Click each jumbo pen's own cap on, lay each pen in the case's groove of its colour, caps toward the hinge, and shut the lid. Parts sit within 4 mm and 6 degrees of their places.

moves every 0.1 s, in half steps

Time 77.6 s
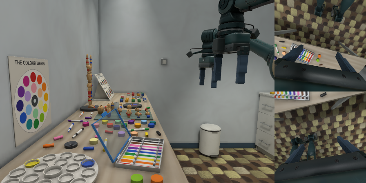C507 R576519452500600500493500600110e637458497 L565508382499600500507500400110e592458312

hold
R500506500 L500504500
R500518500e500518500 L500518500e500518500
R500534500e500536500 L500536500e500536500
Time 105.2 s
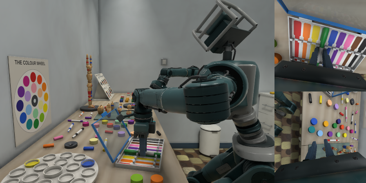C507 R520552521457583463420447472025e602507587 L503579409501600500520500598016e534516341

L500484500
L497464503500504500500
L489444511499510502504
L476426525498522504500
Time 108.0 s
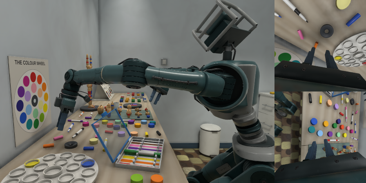C507 R520552521457583463420447472025e602507587 L417561427473595485548500412035e495504395

B501502493
B502504481
L500500500 B503507466
B505509454
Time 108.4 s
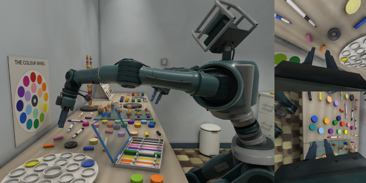C507 R523552525455583467418447478025e608507586 L414561439472595487542500409035e491504400

B507512443
B508513435
B509515428
B509515425
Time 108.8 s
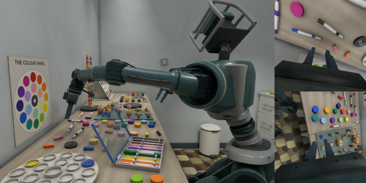C507 R533552537449583476416447494025e627507581 L408561474470595493523500403035e477504419

B509515424
B509515426
B508514430
B507512438
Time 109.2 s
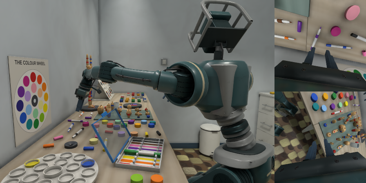C507 R546552547445583488416447513025e648507569 L411561512469595499502500400035e466504445

B506510447
B505508459
B504506472
B502503485
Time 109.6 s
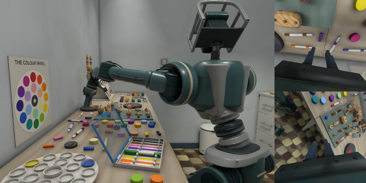C507 R553552552444583494418447522025e658507561 L415561532469595503491500400035e463504461

hold
hold
hold
hold
hold
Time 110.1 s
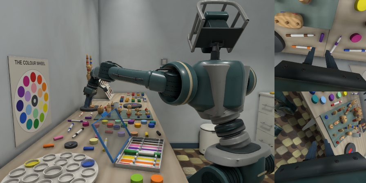C507 R553552552444583494418447522025e659507561 L415561532469595503491500400035e463504462

L503520499499500493500
L506542500498502484500
L506554500497502481500
L506548500499500482500
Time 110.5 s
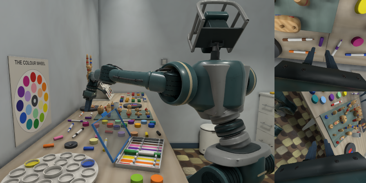C507 R553552552444583494418447522025e659507560 L416568532478597502490500401035e463508465

L504528500500500489500
L502510501
hold
hold
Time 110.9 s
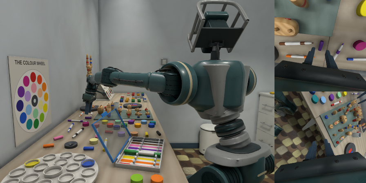C507 R553552552444583494418447522025e659507560 L417572532483598502490500401035e464511467

L500510500500502500500
L500520500500504500500
L498532499500506500500
L498536499
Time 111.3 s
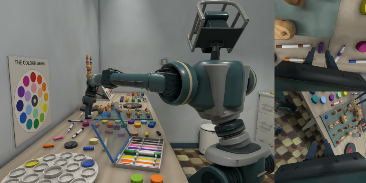C507 R553552552444583494418447522025e659507560 L417577532483598503487500401035e464513467

L500530500500502500500
L502518501
L500508500
L500502500
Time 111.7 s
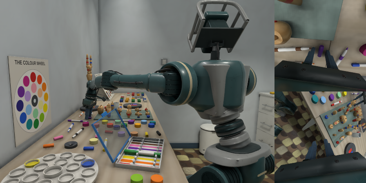C507 R553552552444583494418447522025e659507560 L417580532483598503486500401035e464515467

hold
L500500500500500500465
hold
hold
hold
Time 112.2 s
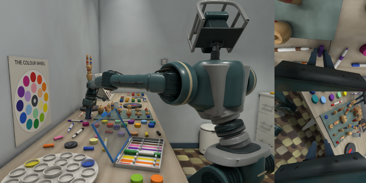C507 R553552552444583494418447522025e659507560 L417580532483598503486500401016e464515467

hold
hold
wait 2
R511500511493510497505 L500486500
R527500524485524494508 L502470501
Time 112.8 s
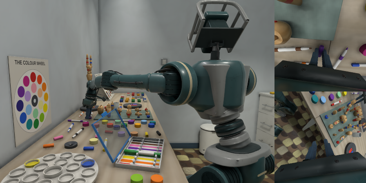C507 R554552553445583494418448525029e660507560 L417579532483598503486500401014e464514467

R547500544475544487500 L509446499501496498500
R562500559467558482500 L522434499500488496500
R573500568461570479500 L547430496502474490500
R578500572461576479500e539494480 L573434492503460484500
